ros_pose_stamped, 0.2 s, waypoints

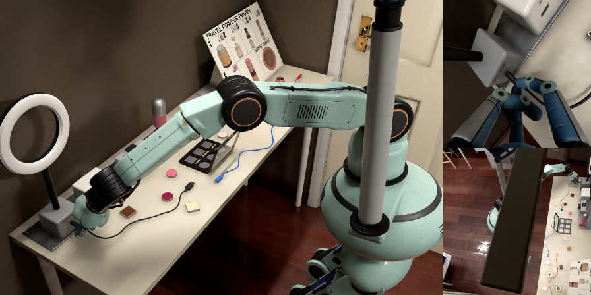R 574 504 178, 58 2 -81, -81 -5 -58, 13, tips 0 28 100, 7 2 142, -8 3 141. Base. Camera -201 1035 1084, 42 -68 -60, -85 -53 0
pose: {position: {x: 0.5741, y: 0.5042, z: 0.1784}, orientation: {x: -0.691, y: 0.656, z: -0.213, w: 0.217}}
gripper: {position: 0.0126}
thumb: {thumb_x: 0.0000, thumb_y: 0.0279, thumb_z: 0.0997}
index: {index_x: 0.0067, index_y: 0.0022, index_z: 0.1423}
middle: {middle_x: -0.0076, middle_y: 0.0028, middle_z: 0.1414}
base: {forward: 0.0000, left: 0.0000, turn_left: 0.000}

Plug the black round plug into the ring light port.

pose: {position: {x: 0.5862, y: 0.5028, z: 0.1794}, orientation: {x: -0.691, y: 0.655, z: -0.214, w: 0.220}}
gripper: {position: 0.0157}
thumb: {thumb_x: 0.0000, thumb_y: 0.0278, thumb_z: 0.1000}
index: {index_x: -0.0086, index_y: -0.0047, index_z: 0.1322}
middle: {middle_x: 0.0088, middle_y: -0.0046, middle_z: 0.1297}
base: {forward: -0.0001, left: 0.0001, turn_left: -0.001}
